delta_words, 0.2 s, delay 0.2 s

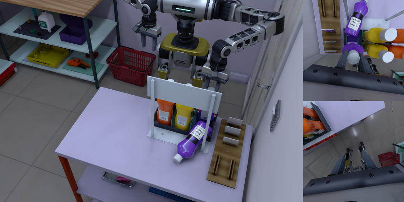R -13 840 1199, -1 100 -1, -85 0 52, 50. L 261 885 922, -9 98 -16, -85 0 53, 33. Base. Camera 1103, 0 72 70, 100 0 0

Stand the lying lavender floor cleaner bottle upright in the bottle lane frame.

R away 1 L down 10 away 1 close 9 B500500500
